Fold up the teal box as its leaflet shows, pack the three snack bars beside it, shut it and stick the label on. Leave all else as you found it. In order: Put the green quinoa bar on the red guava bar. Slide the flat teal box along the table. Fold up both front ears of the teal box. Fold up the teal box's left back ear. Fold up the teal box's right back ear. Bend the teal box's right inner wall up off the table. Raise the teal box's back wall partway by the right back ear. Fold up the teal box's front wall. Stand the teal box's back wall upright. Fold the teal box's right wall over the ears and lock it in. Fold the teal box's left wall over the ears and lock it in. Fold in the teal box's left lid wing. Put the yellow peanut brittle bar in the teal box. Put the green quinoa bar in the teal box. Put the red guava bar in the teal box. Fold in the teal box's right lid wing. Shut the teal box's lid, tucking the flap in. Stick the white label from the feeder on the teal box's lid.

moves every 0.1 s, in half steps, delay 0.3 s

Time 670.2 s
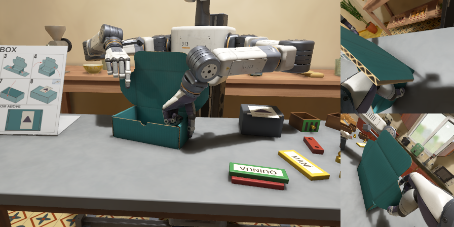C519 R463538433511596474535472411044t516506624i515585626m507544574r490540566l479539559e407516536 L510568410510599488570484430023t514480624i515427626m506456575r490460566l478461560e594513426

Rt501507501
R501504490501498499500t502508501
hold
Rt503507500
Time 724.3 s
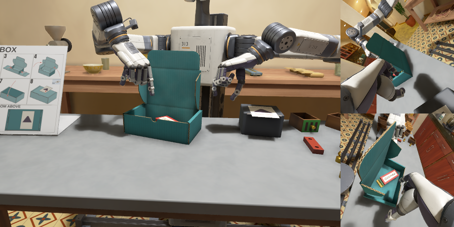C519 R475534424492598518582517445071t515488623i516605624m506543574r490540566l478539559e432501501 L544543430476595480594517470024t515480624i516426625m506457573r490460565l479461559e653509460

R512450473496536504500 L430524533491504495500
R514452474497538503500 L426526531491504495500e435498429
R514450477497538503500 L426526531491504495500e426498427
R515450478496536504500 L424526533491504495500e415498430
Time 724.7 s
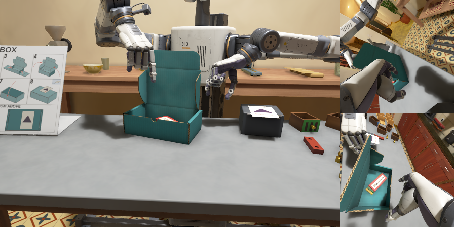C519 R478524419494599515567516427071t515488623i516606624m506543574r490540566l478539559e434496500 L539545439478593470593511465033t515486624i515420625m506457574r490460566l479461559e651509457

R514452480496536504500 L427526530493502493500
R517456485497538503500 L434522526493502496500
R521464504499538501500e513458507 L448520520494502497500
R527474523500538503500 L464516515496500499500
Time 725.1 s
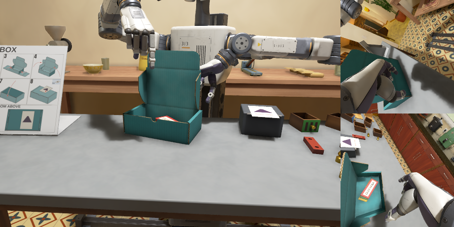C519 R482513413495599515542515411071t515488623i516606624m506543574r490540566l478539559e441485498 L522552446481592465592504461033t515486624i515420625m506457574r490460566l479461559e631509439

R534480543501538501500 L479512508
R537488554503536500500 L489510503
R538490558506536500500 L490510499
R538492558506538500500 L490508499497498500500
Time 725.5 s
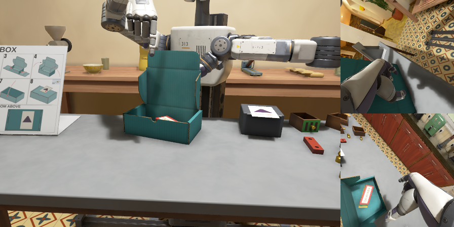C519 R485507414497599515519515403071t515488623i515606624m506543574r490540566l478539559e443479499 L512555449483591462592500461033t515486624i515420625m506457574r490460566l479461559e621510434

R538490558506538500500e506464517 L491508497
R537490560506538500500e509462517 L492508500
R537492563504534498500e510466515 L493508502
R538500564504528498500e506474514 L494506500
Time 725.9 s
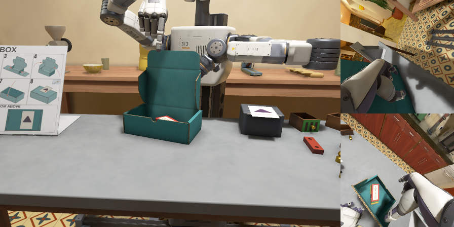C519 R494504427502598518490518402071t515488623i516606624m506543574r490540566l478539559e442471504 L510557449484590460592500462033t515486624i515420625m506457574r490460566l479461559e617512432

R531528557503518500500 L496504499
R522552546
R511544527
R502518510 L500500500
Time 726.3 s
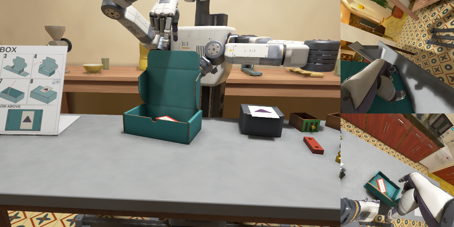C519 R501503438506598519470520407071t515488623i515606624m506543574r490540566l478539559e443466506 L509558449484590460592500462033t515486624i515420625m506457574r490460566l479461559e616512432

hold
hold
hold
hold
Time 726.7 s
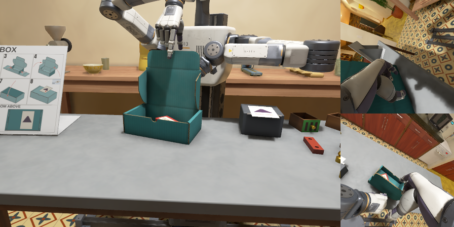C519 R504511445507598519467520408071t515488623i516606624m506543574r490540566l478539559e441468507 L508559449484590460592500462033t515486624i515420625m506457574r490460566l479461559e616512432

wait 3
R502500504
R502498504
hold
hold
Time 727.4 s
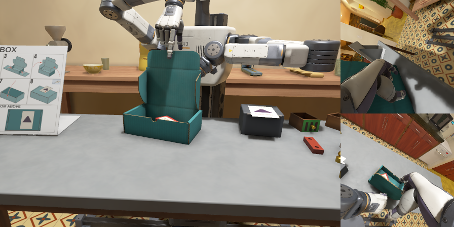C519 R504511445507598519467520408071t515488623i515606624m506543574r490540566l478539559e441468507 L508559449484590460592500462033t515486624i515420625m506457574r490460566l479461559e616512432

hold
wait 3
R509508511
R516514521
R513518515
